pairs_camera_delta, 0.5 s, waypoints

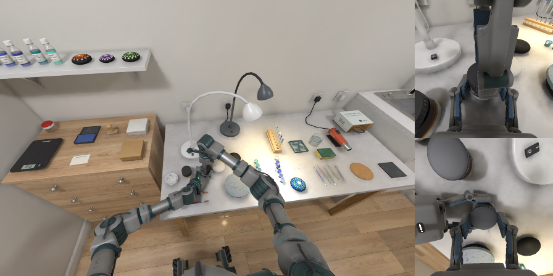R -8 168 909, -1 66 75, 29 -72 63, 54. L -9 192 934, 39 -37 84, 90 32 -28, 56. Camera 848, 0 -66 -75

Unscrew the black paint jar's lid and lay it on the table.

R: position x=+0 y=+1 z=+0 rotation rx=+0.2 ry=-16.2 rz=-18.8 grip=-13 | L: position x=+0 y=+0 z=+0 rotation rx=+0.1 ry=+0.3 rz=+0.2 grip=-15
